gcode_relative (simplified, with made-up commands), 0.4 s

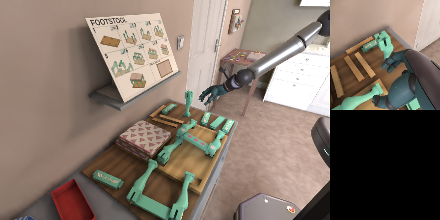R 622 -158 201, 49 47 -74, 48 -85 -21, 58, tips 15 10 124, 24 83 125, 6 83 125, -10 40 66, -21 39 60. Base. Camera 544 661 659, 30 -78 -55, -93 -36 1

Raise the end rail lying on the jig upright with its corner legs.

G91 G1 X-13.0 Y63.4 Z-19.1 A2.4 B6.9 C-13.7 S58.3
